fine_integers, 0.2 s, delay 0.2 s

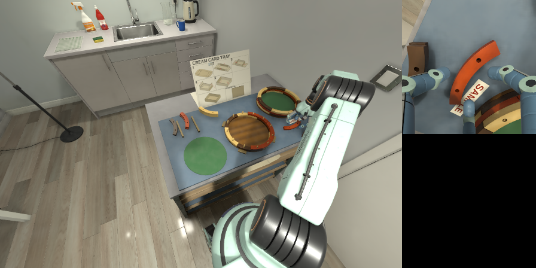R 360 -554 51, 0 1 -100, 99 11 1, 59, tips 0 -38 146, 33 19 147, -32 19 147. Base. Head -22 53. Camera 38 182 696, 56 -23 -80, -37 -93 0
35952,-55396,5124,-20961,-23314,-215,5928,0,-3786,14629,3258,1860,14672,-3247,1883,14685,0,0,0,-3839,9249

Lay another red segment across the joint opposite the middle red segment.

36091,-55459,4057,-21225,-23084,-53,4915,0,-3386,14629,2758,1660,14672,-2747,1583,14685,4,-7,0,-3835,9250
